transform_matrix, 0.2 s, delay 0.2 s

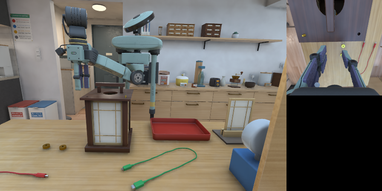R 772 -128 1054, 1 -1 -100, 100 9 1, 40. Base. Camera 1322 183 1159, -97 -10 -24, -11 99 3
matrix: -0.094 0.996 0.009 0.772 0.996 0.094 -0.008 -0.128 -0.009 0.008 -1.000 1.054; gripper: 0.040
base: 0.000 0.000 0.000

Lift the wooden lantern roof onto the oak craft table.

matrix: -0.122 0.993 0.000 0.756 0.993 0.122 -0.004 -0.031 -0.004 0.000 -1.000 1.096
